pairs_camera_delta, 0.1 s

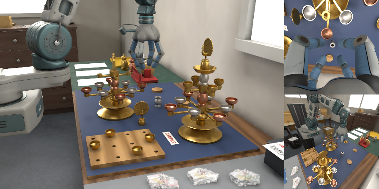R 16 -127 1121, 0 95 32, 40 -30 87, 48, tips 0 -34 157, 34 0 157, 0 33 157, -33 0 157. Base. Camera 460, 0 -94 -33

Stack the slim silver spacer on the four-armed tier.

position x=+30 y=+35 z=+27 rotation rx=+0.2 ry=-1.6 rz=-1.0 grip=+1 thumb thumb_x=+0 thumb_y=+0 thumb_z=+0 index index_x=+0 index_y=+0 index_z=+0 middle middle_x=+0 middle_y=+0 middle_z=+0 ring ring_x=+0 ring_y=+0 ring_z=+0 | base forward=+0 left=+0 turn_left=+0.0
